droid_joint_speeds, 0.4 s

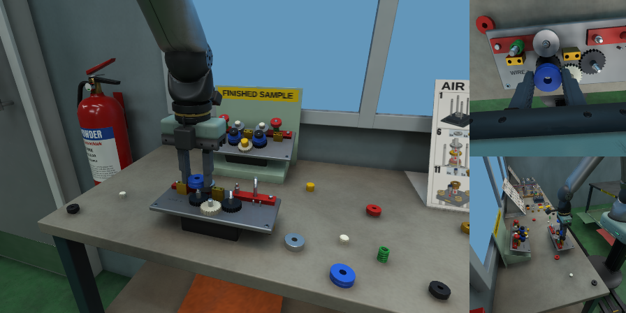R joints -16 27 -8 112 6 41 4, 504 77 104, 0 1 -100, 0 -100 -1, 36. Torso joints 505. Base. Camera 92 -137 345, 87 29 -39, 31 -95 -1

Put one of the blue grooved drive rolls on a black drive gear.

[0.02, 0.11, 0.02, 0.02, 0.02, -0.13, -0.02, 0.71, 0.000, 0.000, 0.000, 0.000]
